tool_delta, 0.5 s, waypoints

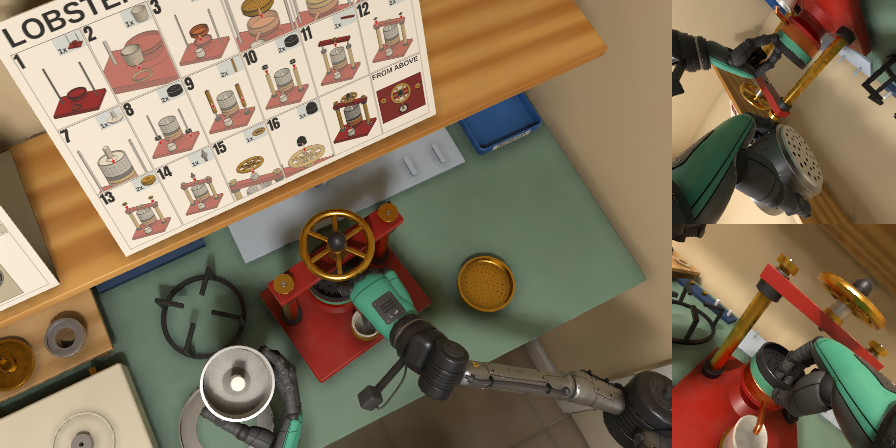R 35 1073 248, -24 91 33, -53 -41 74, 6, tips 15 36 125, 24 58 125, 6 57 126, -10 40 66, -22 39 59. L -129 978 100, -72 -23 65, -67 0 -74, 96, tips 16 8 124, 21 -104 125, 4 -102 126, -12 -102 122, -28 -104 101. Base. Camera 1191, 1 95 32, 100 -1 0

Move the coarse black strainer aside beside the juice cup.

R500500499500500500494t502518494i498491498m499491496r500500497l501500497 L499500500500500500485t499455501i498524504m499516500r501506501l500500500
